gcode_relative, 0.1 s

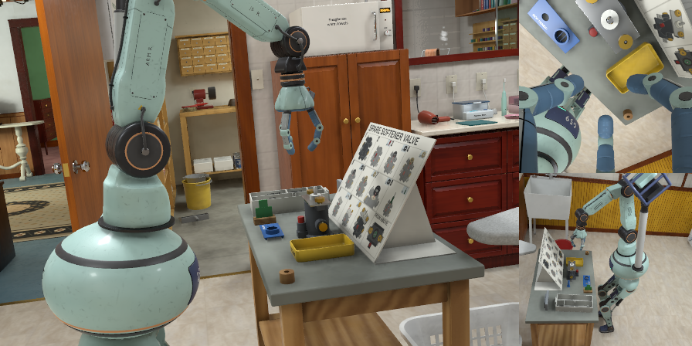R 349 117 250, 0 0 -100, 36 -93 0, 50, tips 0 -33 147, 29 16 147, -28 17 146. Base. Camera 100 -1171 449, 11 97 -19, 99 -13 -9

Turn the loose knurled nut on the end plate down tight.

G91 G1 X-0.1 Y0.2 Z0.3 A0.0 B0.0 C0.0 S49.9
